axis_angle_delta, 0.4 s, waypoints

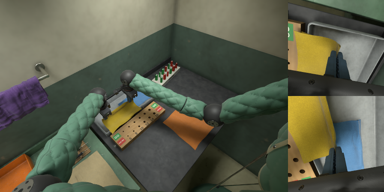R 862 32 94, 11 0 -99, 99 0 11, 3. L 863 228 95, 10 0 -100, 100 0 10, 2. Base. Camera 291 411 854, 51 -45 -73, -70 -71 -4

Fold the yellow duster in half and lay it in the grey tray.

right position: 3.0 0.0 -3.1; rotation: 0.07 -0.98 -0.18 2.3; gripper: 0.5
left position: 3.0 0.0 -3.0; rotation: 0.01 -0.99 -0.16 2.4; gripper: 0.0
base: 0.0 0.1 0.1
